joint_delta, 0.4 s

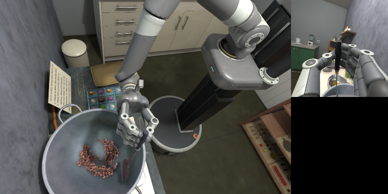R joints -1 58 14 105 -49 -111 133, 533 382 478, -6 97 24, 99 2 16, 9, tips 0 -22 175, 30 11 178, 0 11 178, -30 11 177. Torso joints 955. Base. Camera 615 505 950, -21 -47 -86, -98 11 18

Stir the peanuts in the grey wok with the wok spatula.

R490521485476498509469491t500529486i500485493m500482491r500486494
